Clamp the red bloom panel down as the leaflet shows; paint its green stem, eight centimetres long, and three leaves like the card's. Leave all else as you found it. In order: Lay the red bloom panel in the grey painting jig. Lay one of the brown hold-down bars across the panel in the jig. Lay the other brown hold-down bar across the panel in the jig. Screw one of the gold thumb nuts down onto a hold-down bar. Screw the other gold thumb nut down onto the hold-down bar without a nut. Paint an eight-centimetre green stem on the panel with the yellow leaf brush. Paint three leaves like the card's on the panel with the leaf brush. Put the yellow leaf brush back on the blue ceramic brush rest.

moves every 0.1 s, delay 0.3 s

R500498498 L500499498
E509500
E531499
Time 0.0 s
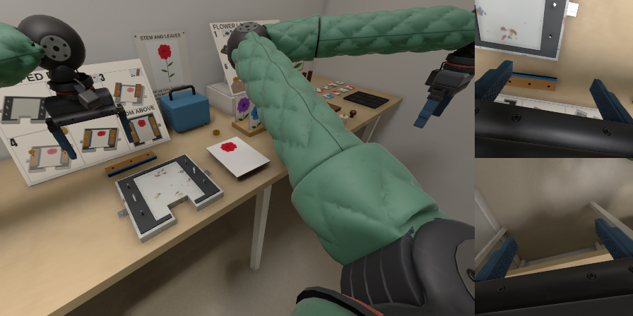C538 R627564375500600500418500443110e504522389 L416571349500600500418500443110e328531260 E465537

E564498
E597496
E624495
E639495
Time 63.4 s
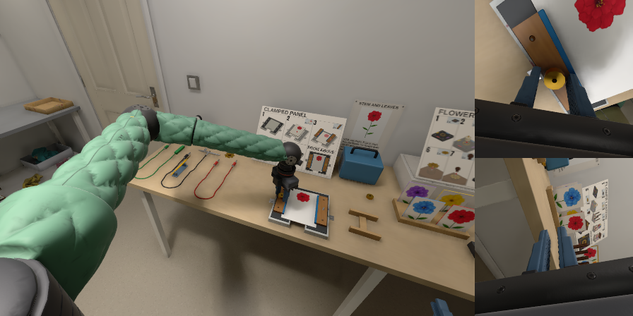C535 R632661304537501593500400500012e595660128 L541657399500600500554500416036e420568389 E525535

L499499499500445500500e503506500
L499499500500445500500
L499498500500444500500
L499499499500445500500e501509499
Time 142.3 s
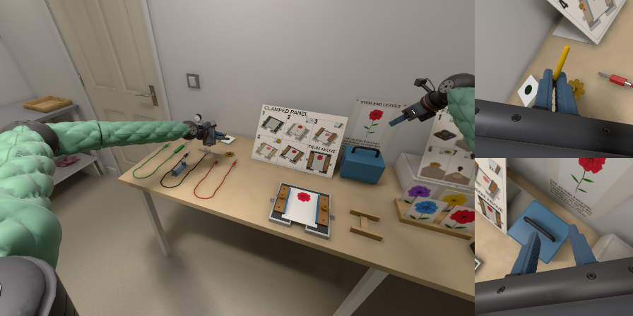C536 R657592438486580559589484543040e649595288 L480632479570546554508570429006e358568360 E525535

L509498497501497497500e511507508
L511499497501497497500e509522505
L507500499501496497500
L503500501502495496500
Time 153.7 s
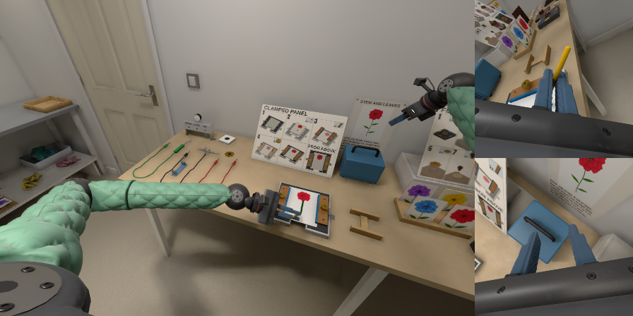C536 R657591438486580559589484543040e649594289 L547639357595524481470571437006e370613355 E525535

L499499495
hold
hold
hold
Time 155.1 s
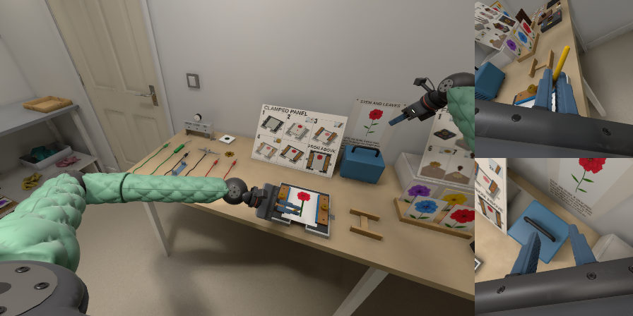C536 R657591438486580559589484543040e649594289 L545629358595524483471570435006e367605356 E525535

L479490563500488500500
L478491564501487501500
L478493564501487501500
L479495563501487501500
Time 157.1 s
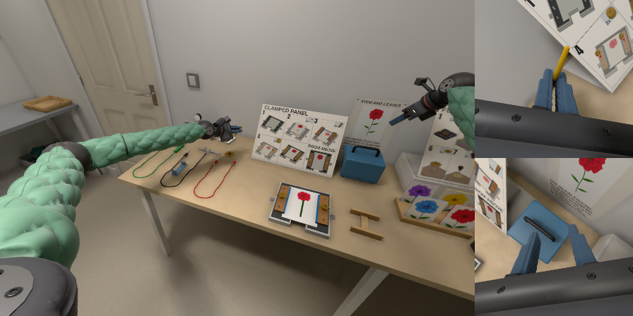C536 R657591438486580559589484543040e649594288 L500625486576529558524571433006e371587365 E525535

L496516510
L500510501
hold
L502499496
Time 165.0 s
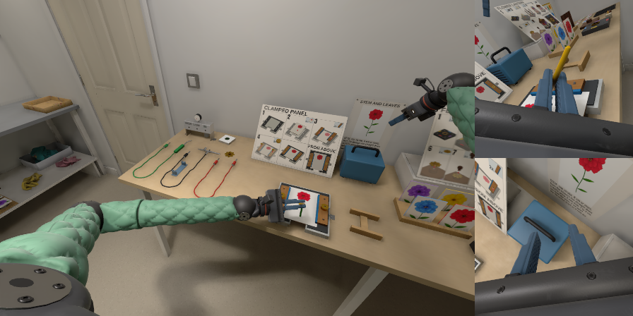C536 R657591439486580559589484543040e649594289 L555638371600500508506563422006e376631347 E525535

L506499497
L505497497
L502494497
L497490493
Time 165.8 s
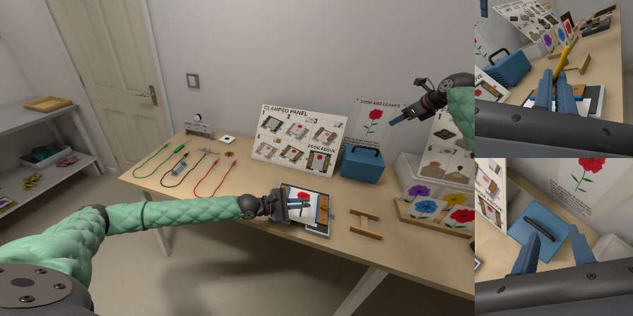C536 R657591438486580559589484543040e648594289 L558636370600500507506562422006e378634346 E525535

L483502479
L491504487
L497506494
L500506498
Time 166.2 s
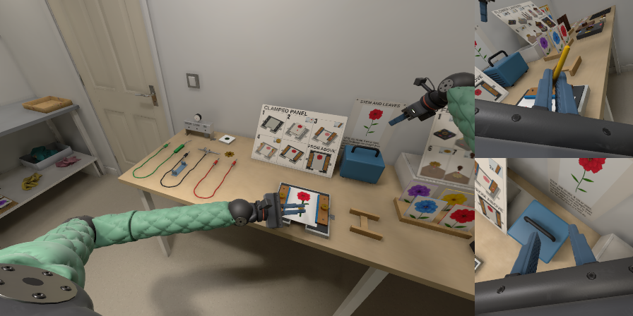C536 R657591438486580559589484543040e649594289 L551635362600501508506562422006e371638337 E525535

L501504499
hold
hold
L503500499
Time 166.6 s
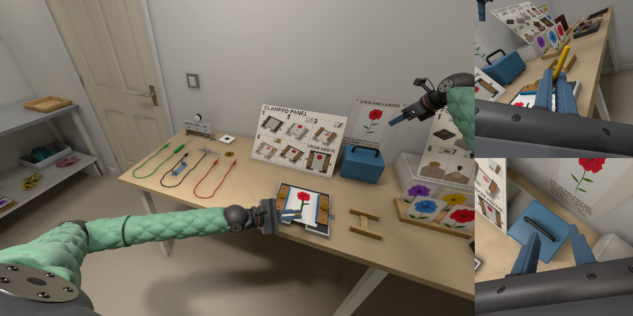C536 R657591439486580559589484543040e648594290 L548637359600500508506562422006e369638335 E525535

L505500499
L507500499
L508500498
L508500498
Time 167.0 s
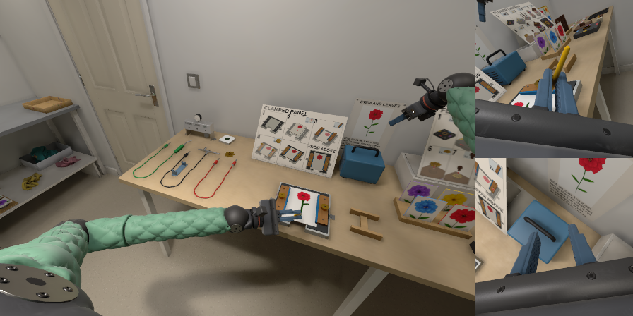C536 R657591439486580559589484543040e649594290 L548638359600500508506562422006e369638336 E525535

L508500498
L508500498
L508499498e510497512
L507499498
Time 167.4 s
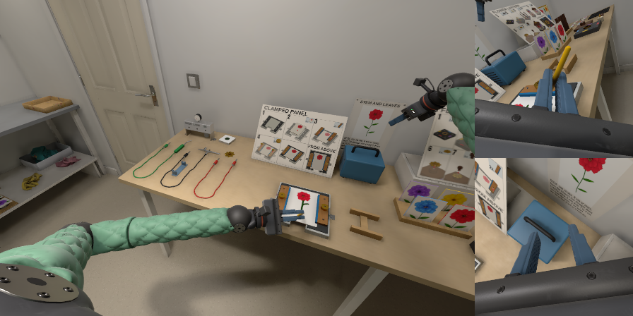C536 R657591439486580559589484543040e649594290 L551638359600500508506563422006e372641335 E525535

L505499498
L503500498
hold
hold
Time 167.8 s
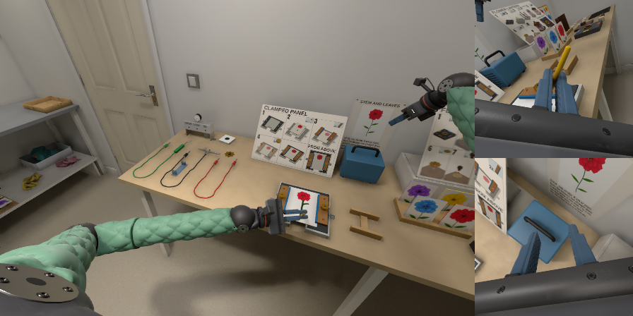C536 R657591439486580559589484543040e649594290 L554638359600500508506563422006e374642336 E525535

L501499499
hold
L501498499
L501496498
L501489498
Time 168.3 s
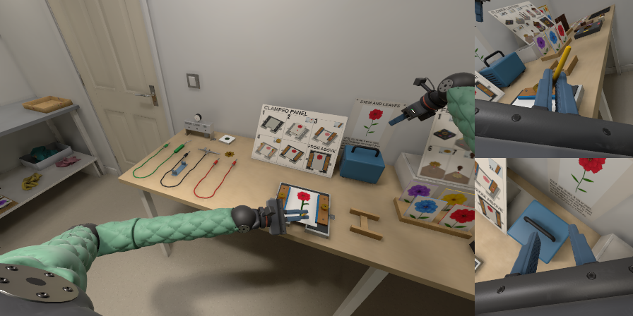C536 R657591439486580559589484543040e649594290 L554638359600500508506563422006e375643336 E525535

L500482499
L498475505500499501500
L494472513501498501500
L488474528501496501500
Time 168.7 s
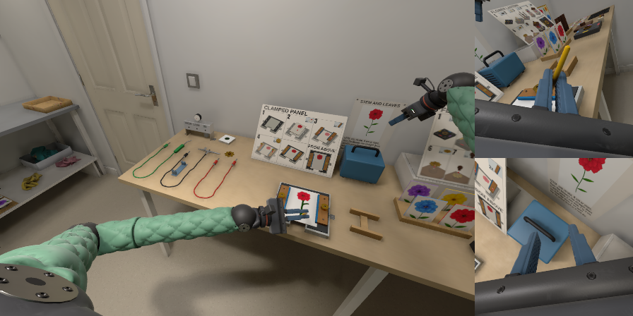C536 R657591439486580559589484543040e648594289 L554636359600500508506562422006e375642336 E525535

L482479543501494502500
L478485553501492503500
L476488558502491504500
L475491560502491504500e490472515
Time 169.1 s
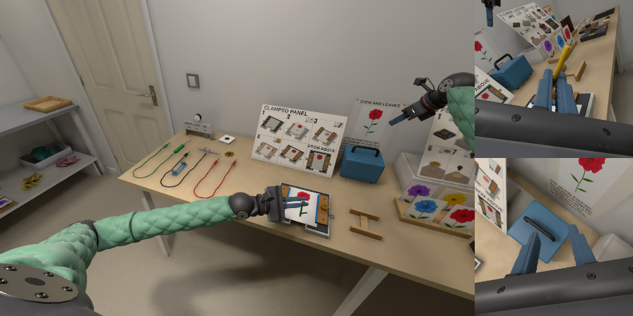C536 R657591439486580559589484543040e648594290 L552626366599502511507563422006e374640338 E525535

L474492561501491504500
L474494560501491504500
L474495561501491505500
L475497561501491505500
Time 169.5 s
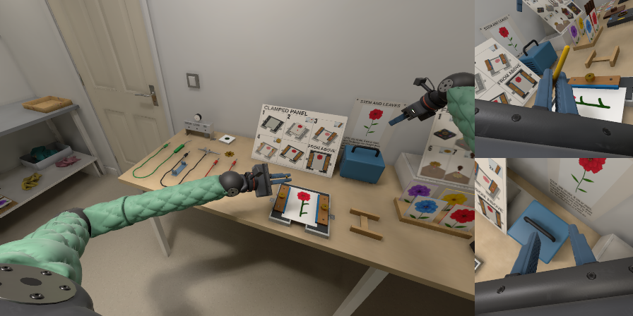C536 R657591439486580559589484543040e649594289 L542621391597507522513565425006e368630342 E525535

L475497561501491504500e501478516
L474498560500491504500e503479516
L474498560500491505500e505481516
L474500560500491505500e509484516
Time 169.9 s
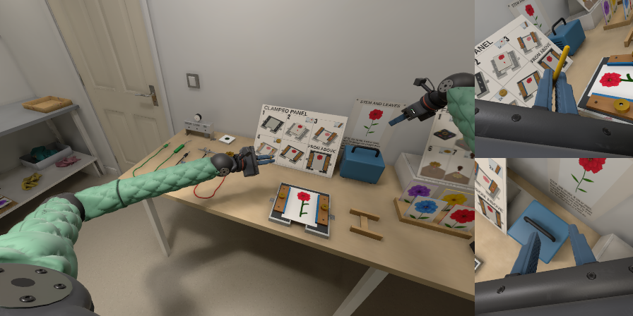C536 R657591438486580559589484543040e649594289 L531620417593512534518566427006e364619346 E525535

L474501561500491504500e511486516
L474501560500491504500e513488516
L474503560500490505500e516490517
L474504560500490505500e519493517
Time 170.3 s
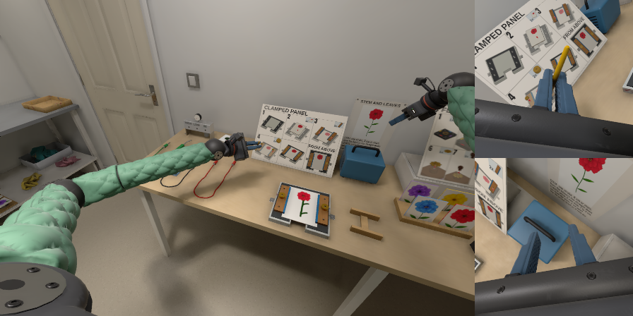C536 R657591438486580559589484543040e649594289 L519620444587518546523568430006e364610351 E525535

L473505560500491504500e522495518
L474507559500491504500e525496519
L474509560499491505500e530499520
L476512555499491505500e532502519
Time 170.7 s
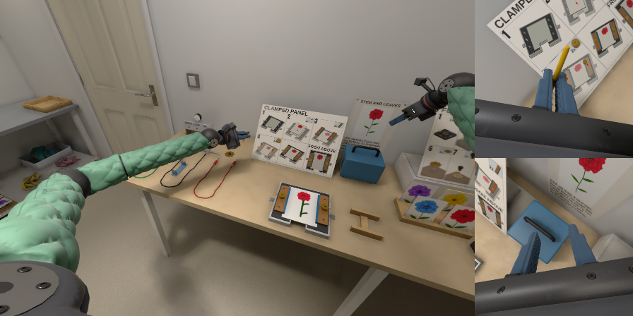C536 R657591438486580559589484543040e649594289 L510622467580523555527569433006e367605357 E525535

L478514549499492504500
L484516537500494503500
L490519523500496502500
L495516510500497501500
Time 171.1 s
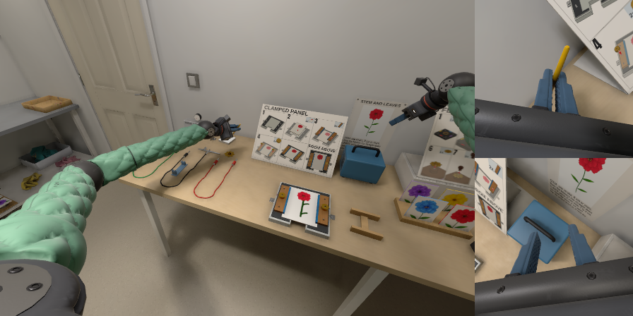C536 R657591438486580559589484543040e649594288 L497627496570528565531570436006e375602363 E525535

L500510501
hold
hold
L501498497
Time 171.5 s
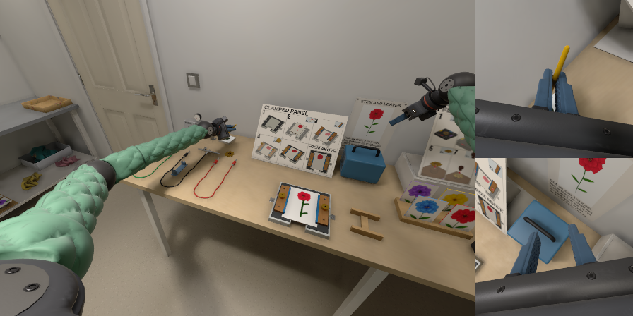C536 R657591438486580559589484543040e649594288 L491635508565531569533571438006e382604366 E525535

hold
hold
L501500496
L501502495
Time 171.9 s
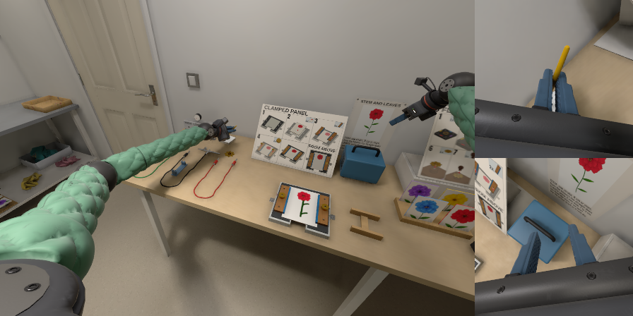C536 R657591438486580559589484543040e649594288 L491636509565531570533571438006e383605366 E525535

L501504495
L501505495
L501505496
L501502497
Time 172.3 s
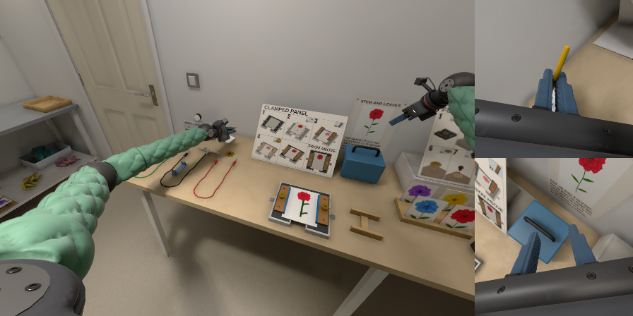C536 R657591438486580559589484543040e649594288 L491637508565531570533571438006e382606365 E525535

L501500497
hold
hold
hold
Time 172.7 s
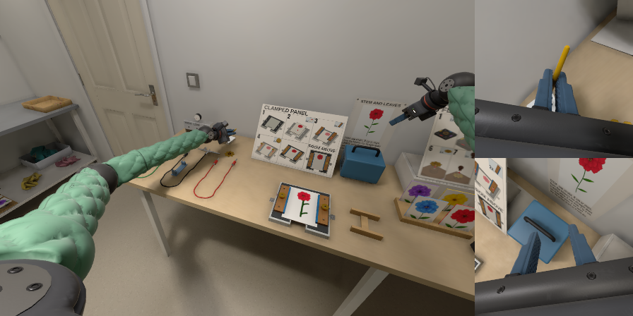C536 R657591438486580559589484543040e649594288 L491640508565531570533571438006e383607365 E525535

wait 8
L501496498
L501492498
L502486497
L503478493500501500500
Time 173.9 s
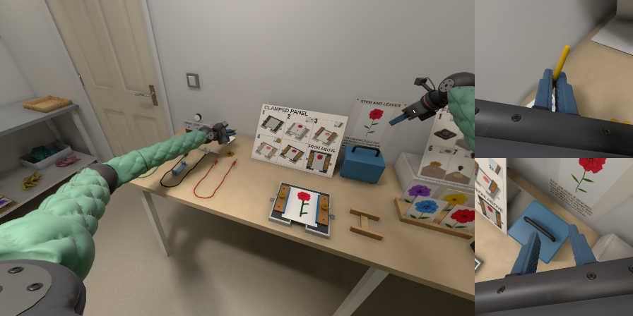C536 R657591438486580559589484543040e649594289 L491640508565530570533571438006e383607365 E525535

L505473486499503501500e501491504
L512473473499507502500e496489502
L519475459498511503500
L524480448497514504500
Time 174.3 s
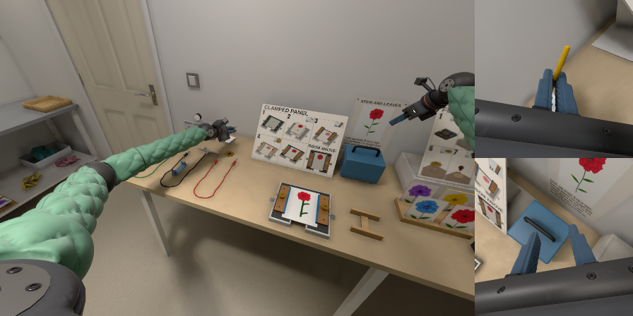C536 R657591438486580559589484543040e649594288 L492635506565531569533571437006e382605365 E525535

L528484441497516505500
L529488437497517505500
L529490435497517505500e496499498
L528492436498517506500e499498500
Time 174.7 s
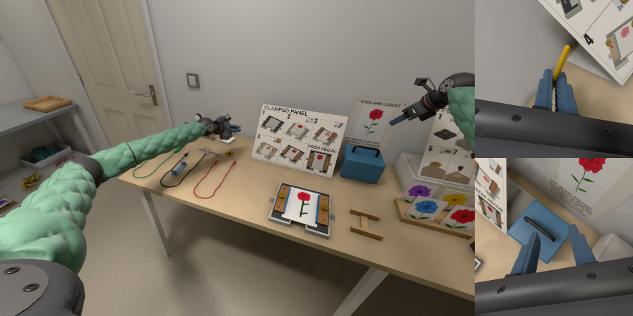C536 R657591438486580559589484543040e649595288 L500626489574537557518570431006e374600363 E525535

L529492435498518506500e502501501
L529493435498518506500e505503502
L528495435498518506500e507503504
L529496434499518506500e509504505
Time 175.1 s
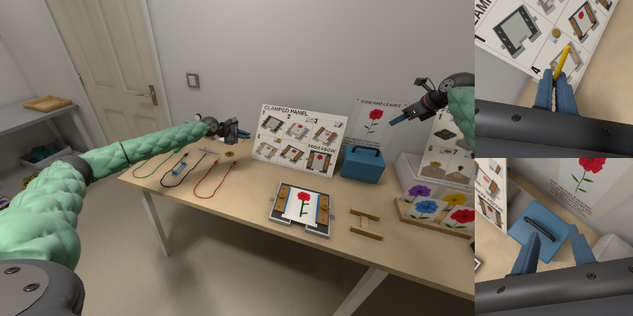C536 R657591438486580559589484543040e649595288 L512623463582545536496568427006e369597361 E525535

L528498434499517506500e512505506
L528499434500517506500e514506507
L527499434500518506500e517506509
L526501436500518506500e519507510
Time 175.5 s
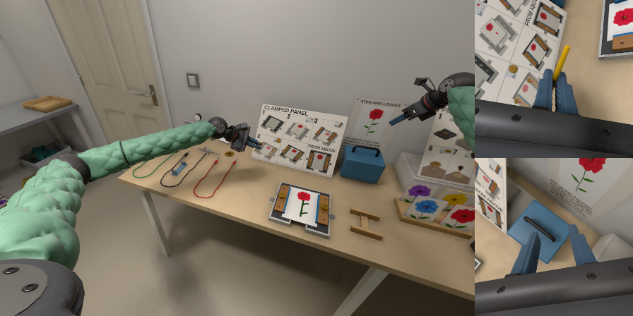C536 R657591438486580559589484543040e649594289 L523621436584552515472565430006e368595361 E525535

L527502435500517506500e523506512
L527503435501517506500
L525504437501517506500
L525505437502517505500
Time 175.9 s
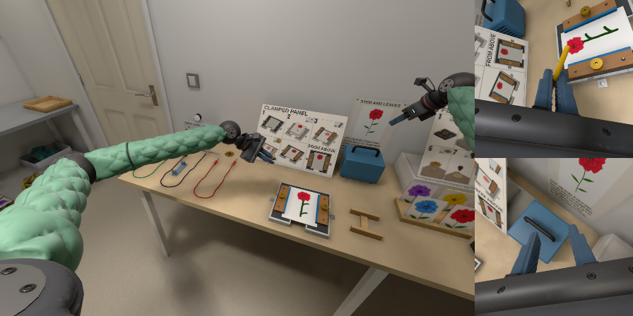C536 R657591438486580559589484543040e649594289 L534622409580559494450562440006e371596363 E525535

L525507437502517505500
L524511440502516505500
L522513445502515505500e534511512
L516517458502512504500e528510509
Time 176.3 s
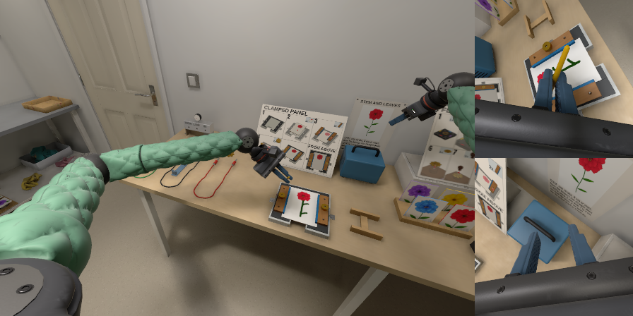C536 R657591438486580559589484543040e649594289 L543624386573565479434559453006e380598367 E525535

L510518474501507502500e519510504
L504516487500504501500e512510501
L500510496
hold
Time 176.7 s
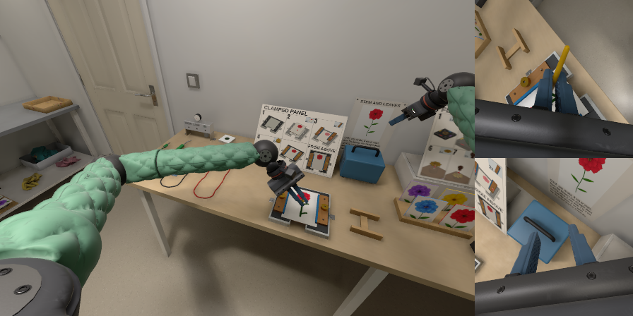C536 R656591438486580559589484543040e648594289 L552632363562571466422555471006e391602372 E525535

L500500499
hold
hold
hold
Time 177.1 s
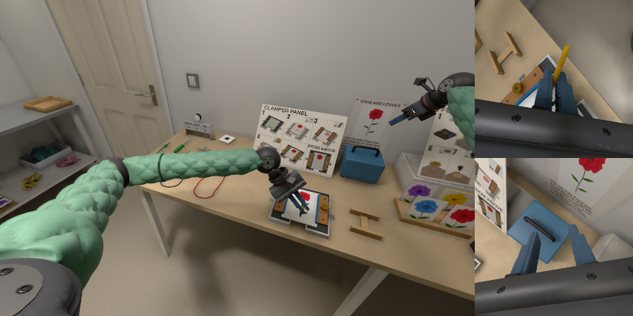C536 R656591438486580559589484543040e648594289 L553636361561571465421555473006e393604372 E525535

hold
L500499499
L499500499
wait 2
L500498499
hold
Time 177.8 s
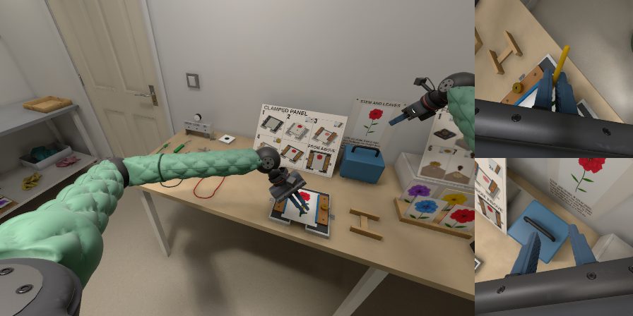C536 R656591438486580559589484543040e648594289 L552636361561571465421555473006e393604372 E525535

L500500499
L500504499
L500506500
L499506500
L499505499
L500503499
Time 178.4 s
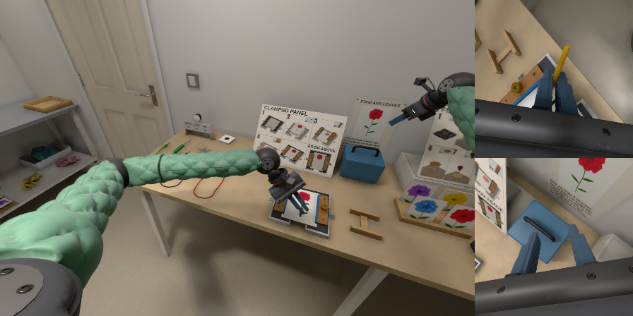C536 R656591438486580559589484543040e648594289 L552638361561571465421555473006e393605371 E525535

L500501499
hold
hold
hold
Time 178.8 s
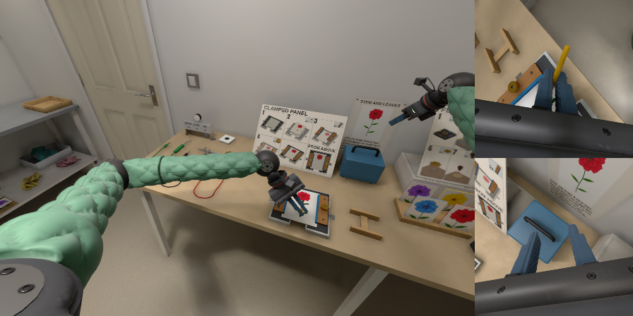C536 R656591438486580559589484543040e648594289 L552640362561571465421555473006e393606371 E525535

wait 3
L499500501
L497500502
L496500503
L495499504500499501500
L495499504
